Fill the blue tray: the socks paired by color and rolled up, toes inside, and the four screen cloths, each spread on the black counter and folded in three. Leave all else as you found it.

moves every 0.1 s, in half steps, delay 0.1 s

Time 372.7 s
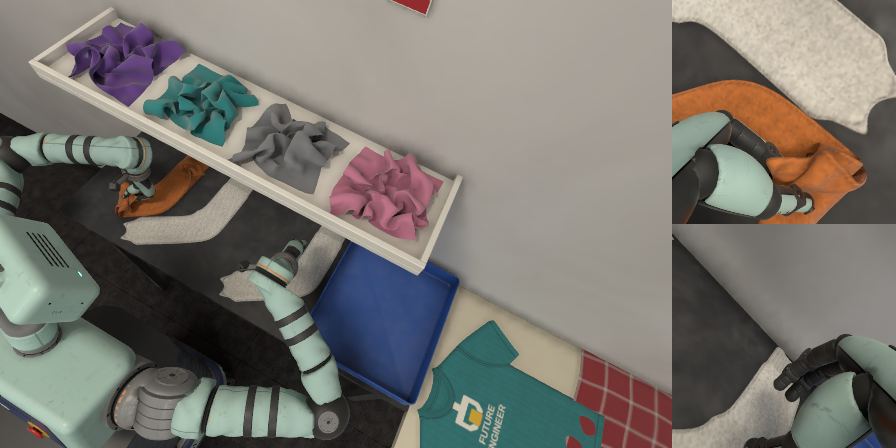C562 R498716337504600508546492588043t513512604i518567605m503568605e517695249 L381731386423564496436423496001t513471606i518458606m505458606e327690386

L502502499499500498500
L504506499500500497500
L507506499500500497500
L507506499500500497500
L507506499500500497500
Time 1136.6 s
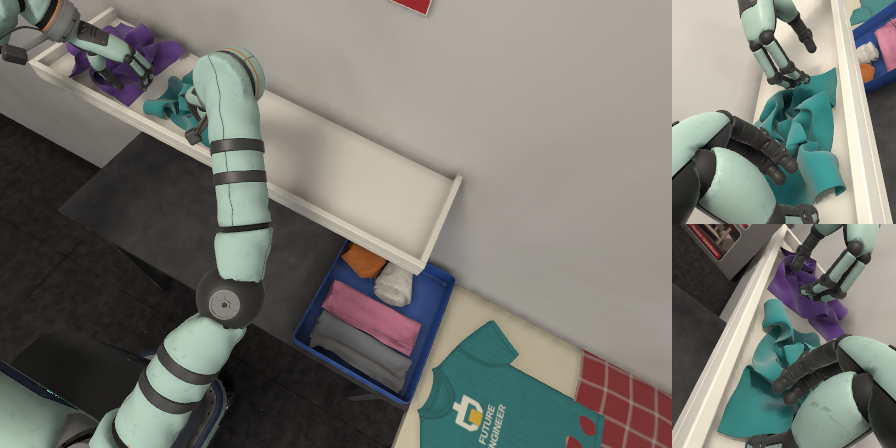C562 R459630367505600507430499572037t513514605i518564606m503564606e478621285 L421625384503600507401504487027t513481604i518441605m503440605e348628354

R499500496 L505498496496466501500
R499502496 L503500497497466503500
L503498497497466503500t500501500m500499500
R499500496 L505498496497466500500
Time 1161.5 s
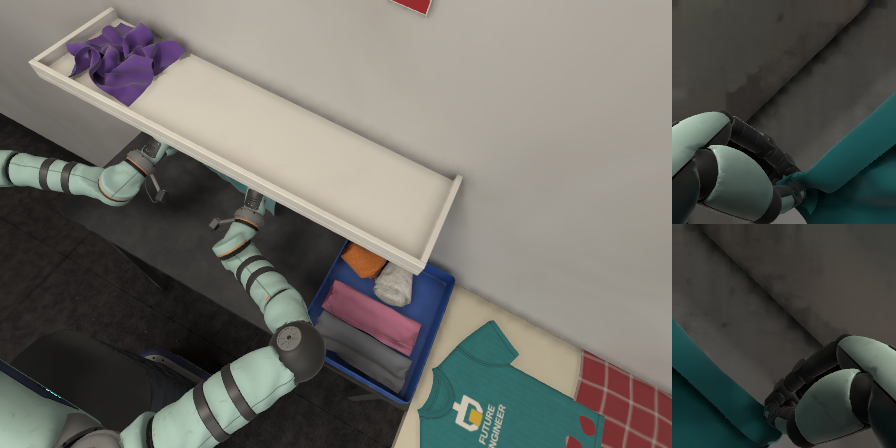C562 R483678377530547583515412544000t514539602i517546604m504546604e501647272 L433678403552547571473588462000t513463603i518452605m504454604e330666359

R520502536 L520502536
R518502534e484504524 L518502534e530496501
R510504518 L511506519
R500508503 L501506504
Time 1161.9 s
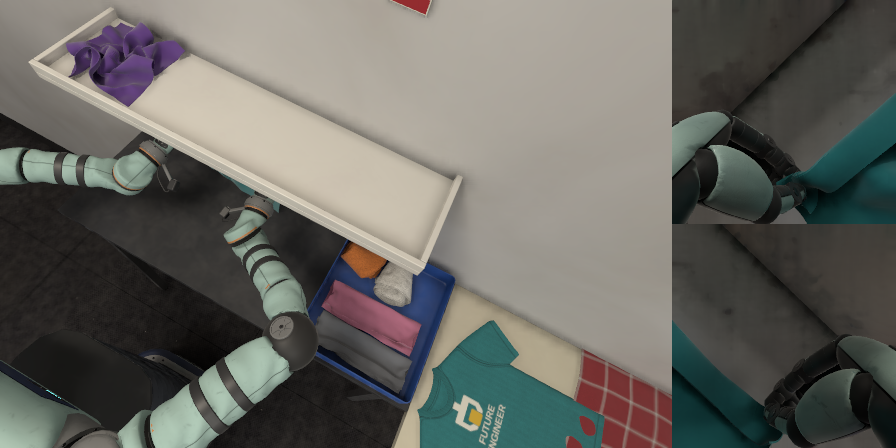C562 R486679385530547583515412544000t514539602i517546604m504546604e498648276 L437679410552547571473588462000t513463603i518452605m504454604e335666359

R496512493498500501500 L495512494498500501500
R494514490496500501500 L493514488497500503500
R494516490494500502500 L494516487495500504500
R494518490494500502500 L495518488495500504500
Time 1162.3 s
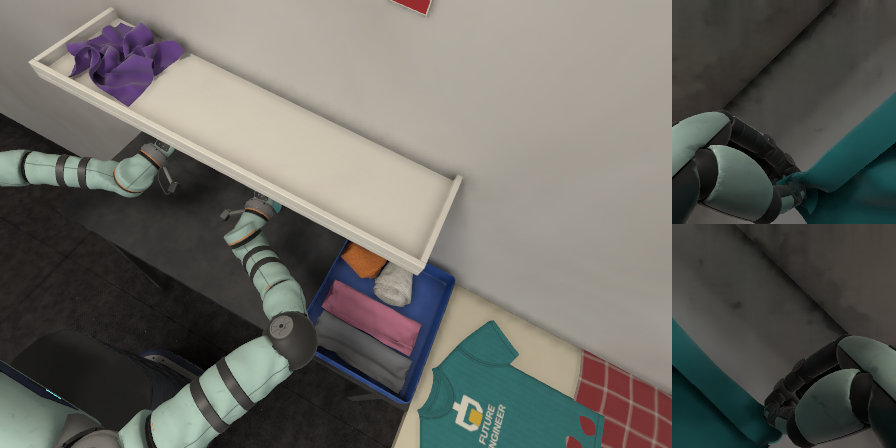C562 R485683383530549582516413547000t514539602i517546604m504546604e498650275 L436683409551549570471587460000t513463603i518452605m504454604e334668359

R495518488494500502500 L494518490495500504500
R494518487494500502500 L493518488494500505500
R488522476488500505500e502494496 L488522479490500506500
R483528467482500507500e503490495 L483528467485500510500
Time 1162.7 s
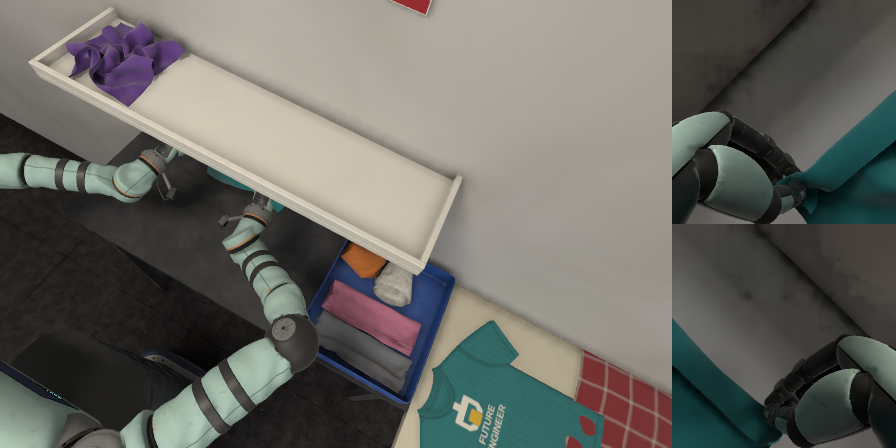C562 R484688381529554579518416551000t514539602i517546604m504546604e499651275 L435688407549554568468584456000t513463603i518452605m504454604e333669358

R479530463481500505500e505494493 L481530461483500511500e487494500
R479532463481500505500e505496493 L481532461485500513500e490494501
R480532464481500508500e503494495 L482530463485500513500
R480534464480500507500 L482534463482500513500
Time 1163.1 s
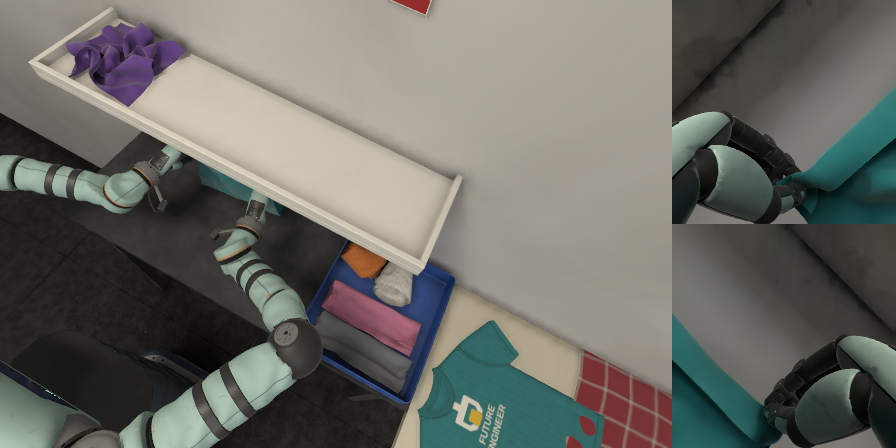C562 R480696372525567570523426563000t514539602i517546604m504546604e500649272 L430697397543567560461574446000t513463603i518452605m504454604e328668358

R480532464480500507500 L482532463482500513500
R480530464480500507500 L482532463483500511500
R480528464480500507500 L482528466483500511500
R483526467481500508500 L483524467485500513500
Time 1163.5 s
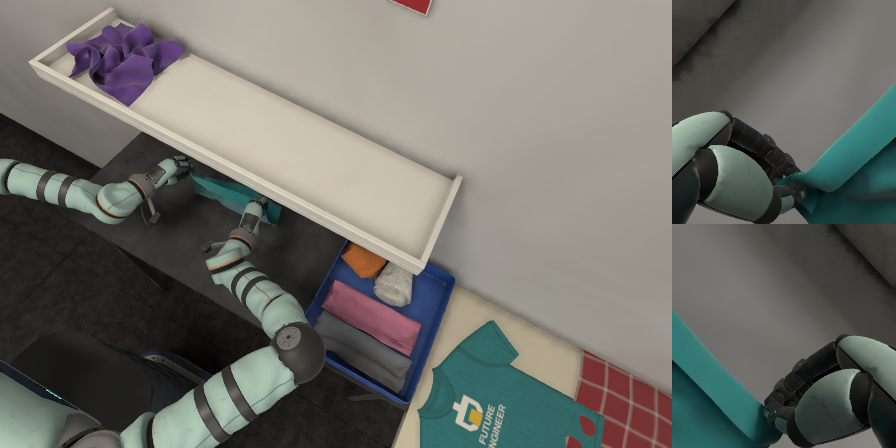C562 R476704365522577560525436573000t514539602i517546604m504546604e501649271 L426704390538577552455564438000t513463603i518452605m504454604e326669358

R483524470481500508500e497490503 L484524466485500513500e500490500
R483524470481500505500e497488503 L484526469482500513500
R481524469481500505500e498492501 L484524469482500513500
R483526467480500507500e498494501 L484524469483500511500
